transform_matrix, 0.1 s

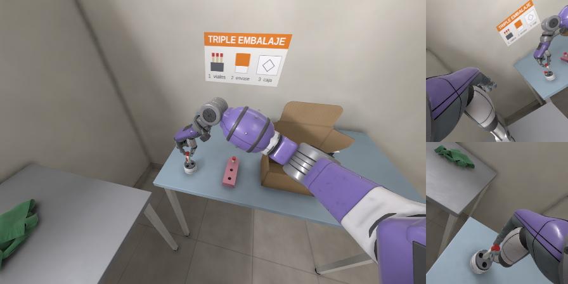R 537 -41 122, -1 0 -100, 55 83 0, 3, tips 15 35 124, 16 60 125, 7 45 63, -10 43 56. L 389 347 353, 22 -12 -97, -84 48 -25, 96, tips 15 12 123, 21 -106 124, 4 -106 125, -13 -107 122. Base. Camera 139 -24 530, 71 -22 -67, -29 -96 0
right matrix: -0.834 0.551 -0.006 0.537 0.551 0.834 0.000 -0.041 0.005 -0.004 -1.000 0.122; gripper: 0.003; thumb: 0.015 0.035 0.124; index: 0.016 0.060 0.125; middle: 0.007 0.045 0.063; ring: -0.010 0.043 0.056
left matrix: -0.497 -0.839 0.223 0.389 -0.868 0.481 -0.122 0.347 -0.005 -0.255 -0.967 0.353; gripper: 0.096; thumb: 0.015 0.012 0.123; index: 0.021 -0.106 0.124; middle: 0.004 -0.106 0.125; ring: -0.013 -0.107 0.122
base: 0.000 0.000 0.000

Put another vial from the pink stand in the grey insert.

right matrix: -0.841 0.542 0.005 0.540 0.542 0.841 0.001 -0.031 -0.004 0.003 -1.000 0.103; gripper: 0.000; thumb: 0.016 0.045 0.120; index: 0.017 0.050 0.121; ring: -0.010 0.042 0.056
left matrix: -0.497 -0.838 0.224 0.389 -0.868 0.481 -0.123 0.347 -0.004 -0.256 -0.967 0.353
